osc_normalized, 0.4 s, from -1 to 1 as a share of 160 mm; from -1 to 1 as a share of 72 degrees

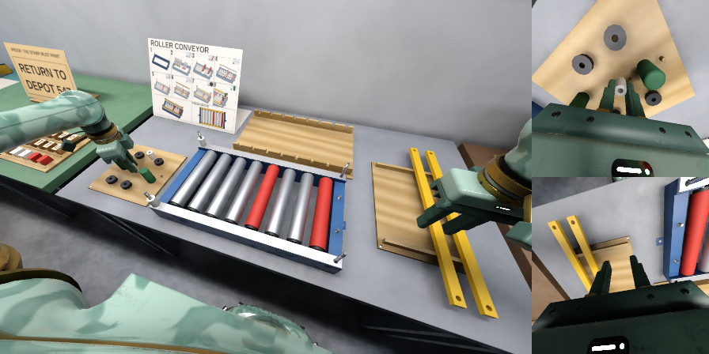R 401 -243 155, 1 0 -100, 0 100 0, 33. L 423 569 25, 0 0 -100, 77 64 0, 18. Base. Head 17 52. Camera 176 23 470, 59 18 -78, 30 -95 0

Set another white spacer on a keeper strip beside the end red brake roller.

[0.000, 0.000, 0.000, 0.000, 0.000, 0.000, 0.39, 0.003, 0.004, 0.095, 0.000, 0.000, 0.000, 1.00, 0.000, 0.000, 0.000, 0.000, 0.000]
